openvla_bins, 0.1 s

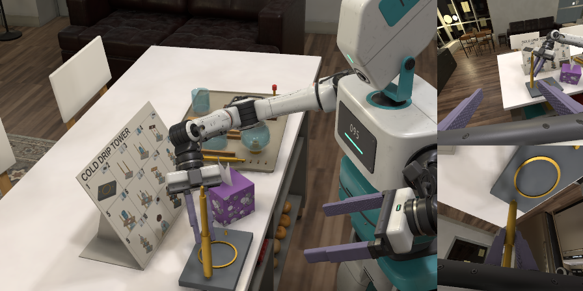R -32 219 1411, 20 95 -22, 97 -16 19, 22. L 190 158 1093, -82 21 53, 37 -50 78, 128. Base. Camera 1055, -4 -86 -52

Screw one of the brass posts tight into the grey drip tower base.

128 130 129 128 128 128 1 128 128 128 128 128 128 255 128 128 128
